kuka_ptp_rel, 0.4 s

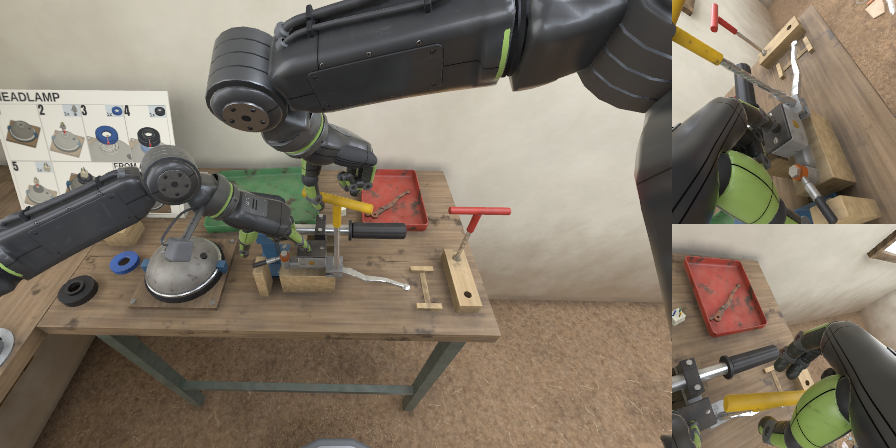R joints 122 1 -107 92 96 -101 134, 446 2 1047, 0 -1 -100, 62 -78 0, 45, tips 15 17 124, 24 77 125, 7 77 125, -10 40 66, -21 39 60. L joints 67 49 -68 110 90 -61 -35, 447 109 910, 16 -2 -99, -7 100 -3, 70, tips 15 13 123, 15 -102 125, 7 -43 75, -10 -40 66, -22 -39 59. Torso joints 385. Base. Head 0 47. Camera 101 2 1353, 68 0 -73, 0 -100 0

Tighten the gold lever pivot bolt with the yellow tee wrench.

R: PTP_REL {A1 -1.99, A2 16.77, A3 6.14, A4 16.55, A5 -14.81, A6 20.51, A7 -40.03}
R: GRIP(44.8)
L: PTP_REL {A1 -0.16, A2 0.02, A3 -0.04, A4 -0.15, A5 0.01, A6 0.13, A7 -0.23}
L: GRIP(55.0)
SET_torso({t1 1.2})
